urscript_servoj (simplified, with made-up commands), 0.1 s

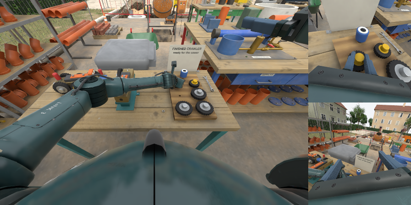R joints 19 71 22 139 -113 55 12, 432 -276 1252, 93 35 -7, 35 -86 36, 110. L joints 74 -1 -96 62 29 -36 -118, 634 -152 884, 70 -46 -54, -55 -84 -1, 26. Torso joints 371. Base. Head 0 50. Camera 106 0 1295, 64 0 -77, 0 -100 0
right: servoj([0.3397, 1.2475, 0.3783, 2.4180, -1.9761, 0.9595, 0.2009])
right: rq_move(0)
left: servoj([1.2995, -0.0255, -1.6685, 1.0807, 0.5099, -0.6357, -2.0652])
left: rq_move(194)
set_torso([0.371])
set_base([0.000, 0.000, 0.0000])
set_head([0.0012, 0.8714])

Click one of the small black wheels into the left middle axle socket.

right: servoj([0.3404, 1.2482, 0.3780, 2.4188, -1.9762, 0.9598, 0.2021])
left: servoj([1.3665, 0.0118, -1.6443, 1.1601, 0.5866, -0.6900, -2.0845])
left: rq_move(255)
set_base([0.000, 0.000, -0.0002])
